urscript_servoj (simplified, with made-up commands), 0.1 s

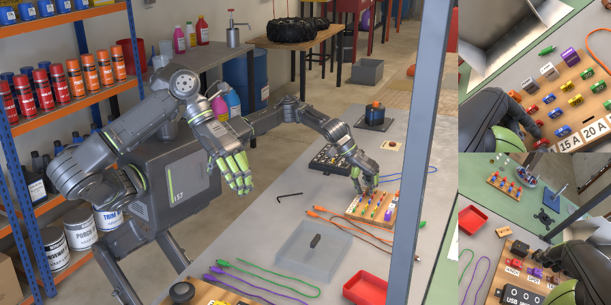R joints 136 38 -84 96 -81 101 -120, 421 -142 1184, 0 0 -100, 100 0 0, 96, tips 15 -12 123, 21 106 124, 4 106 125, -13 107 122, -28 104 102. L joints -33 93 38 115 67 -65 48, 452 437 893, 4 1 -100, -96 -27 -4, 5, tips 15 -33 124, 15 -61 125, 7 -44 74, -10 -40 66, -21 -39 60. Torso joints 289. Base. Camera 1055 -758 1676, -64 63 -44, 72 69 -5
right: servoj([2.3749, 0.6572, -1.4673, 1.6838, -1.4215, 1.7554, -2.0941])
right: rq_move(0)
right: set_thumb([0.015, -0.012, 0.123])
right: set_index([0.021, 0.106, 0.124])
right: set_middle([0.004, 0.106, 0.125])
right: set_ring([-0.013, 0.107, 0.122])
right: set_little([-0.028, 0.104, 0.102])
left: servoj([-0.5720, 1.6289, 0.6655, 2.0060, 1.1618, -1.1386, 0.8391])
left: rq_move(243)
left: set_thumb([0.015, -0.033, 0.124])
left: set_index([0.015, -0.061, 0.125])
left: set_middle([0.007, -0.044, 0.074])
left: set_ring([-0.010, -0.040, 0.066])
left: set_little([-0.021, -0.039, 0.060])
set_torso([0.289])
set_base([0.000, 0.000, 0.0000])

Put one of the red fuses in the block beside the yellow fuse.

left: rq_move(254)
left: set_thumb([0.015, -0.038, 0.124])
left: set_index([0.015, -0.057, 0.125])
set_base([0.000, 0.000, -0.0001])
